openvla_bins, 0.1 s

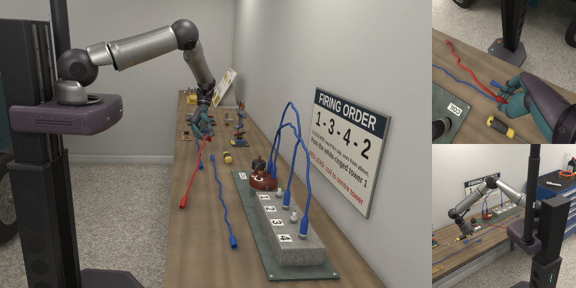R -36 -33 1363, 50 86 -8, -87 50 -7, 10, tips 15 33 124, 24 58 126, 6 57 125, -10 43 56, -22 42 51. Base. Camera 1329, 5 -95 -32

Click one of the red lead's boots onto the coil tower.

138 128 121 115 127 120 0 128 128 128 128 128 128 128 128 128 128 128 128 128 128 128 128 128 128
